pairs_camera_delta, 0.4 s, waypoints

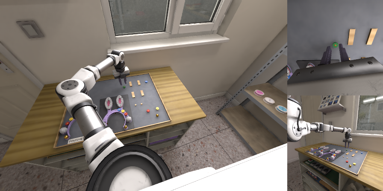R -161 -100 804, 0 66 75, 90 -33 28, 26. Base. Camera 596, 0 -66 -75

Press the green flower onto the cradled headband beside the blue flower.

position x=+0 y=+14 z=+16 rotation rx=+0.1 ry=+0.0 rz=+0.0 grip=+3 | base forward=+0 left=+0 turn_left=+0.0
